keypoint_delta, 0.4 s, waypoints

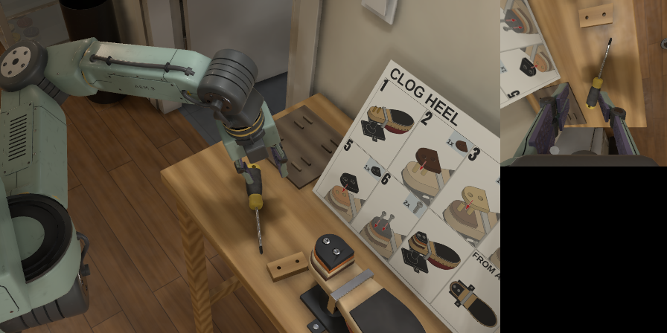R 25 747 649, 22 96 19, -93 27 -26, 46. Base. Camera 1691, 0 75 66, 100 0 0

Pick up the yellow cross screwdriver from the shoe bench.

R469542546498502498492496524
